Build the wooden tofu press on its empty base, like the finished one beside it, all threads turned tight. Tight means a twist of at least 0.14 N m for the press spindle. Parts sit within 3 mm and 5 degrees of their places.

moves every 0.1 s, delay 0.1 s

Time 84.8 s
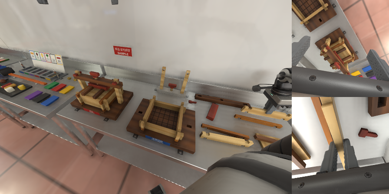C541 R657603340523597493531500595013e620532278 L470499316500600500409500458110e451470252 E475542

R448493512
R448494513500501500500
R448494513
R449493512
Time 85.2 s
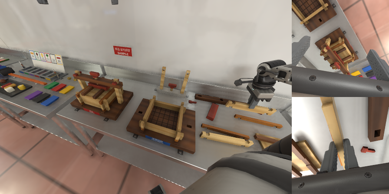C541 R635600345523597493531500595013e619532279 L470499316500600500409500458110e451470252 E475542

R448493512
R448493512
R448493512
R448493511500501501500
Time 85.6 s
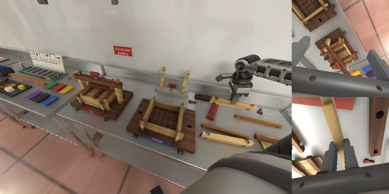C541 R613597350523597493531500595013e617532286 L470499316500600500409500458110e451470252 E475542

R448493510
R448493509
R448493508
R448493508e481496527 Le500500500
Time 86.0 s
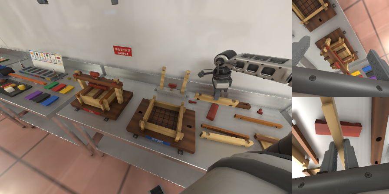C541 R591594355523597493532500595013e611532297 L470499316500600500409500458110e451470252 E475542

R448493507500501500500
R448491506
R447493502
R447493500
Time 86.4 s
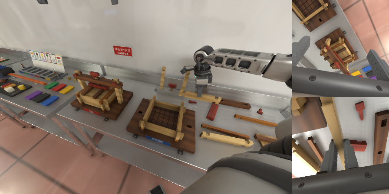C541 R568590357523597492533500594013e601530309 L470499316500600500409500458110e451470252 E475542

R448493496
R448493494
R448494492500501501500e470495521
R450496492
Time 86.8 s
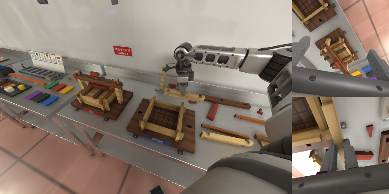C541 R545588356523597492533500594013e589529318 L470499316500600500409500458110e451470252 E475542

R462504493
R476512495
R489511498
hold
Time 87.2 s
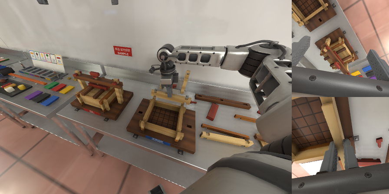C541 R531590353522597492534500594013e582530323 L470499316500600500409500458110e451470252 E475542

R500500500500500500500
hold
hold
R499501500
R499502501
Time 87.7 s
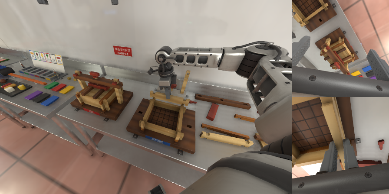C541 R531591353522597492534500594013e582530323 L470499316500600500409500458110e451470252 E475542

R499504501
R500506500
R500506500
R500505500
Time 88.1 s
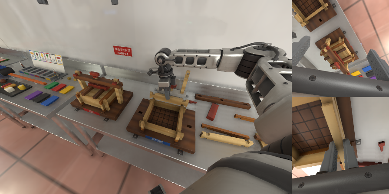C541 R530593353522597492534500594013e581531323 L470499316500600500409500458110e451470252 E475542

R500505500
R500506500
R500506500
R500505500
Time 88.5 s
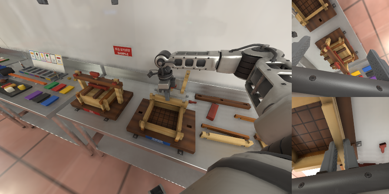C541 R530595353522597492534500594013e581532323 L470499316500600500409500458110e451470252 E475542

R500505500
R500505500
hold
hold
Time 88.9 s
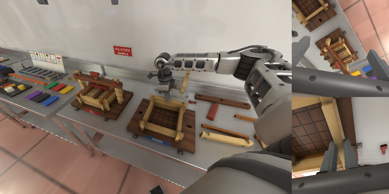C541 R530597353522597492534500594013e581532323 L470499316500600500409500458110e451470252 E475542

hold
R500500500
hold
hold
hold
R500500500500500500515
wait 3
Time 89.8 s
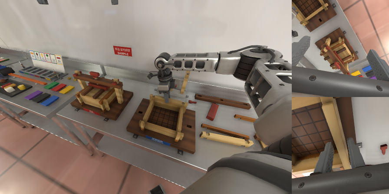C541 R530597353522597492534500594028e581532323 L470499316500600500409500458110e451470252 E475542

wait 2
R502484498500499501500
R507470495500499502508
R521473486501499503500
R536486476501498504500
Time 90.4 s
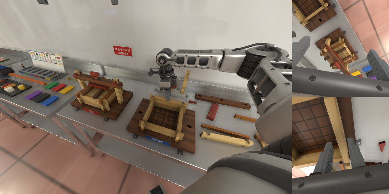C541 R533589352520598493533500594036e587530320 L470499316500600500409500458110e451470252 E475542

R543499471501498504500
R544507470501498504500
R544510470501498504500
R544510471501498504500
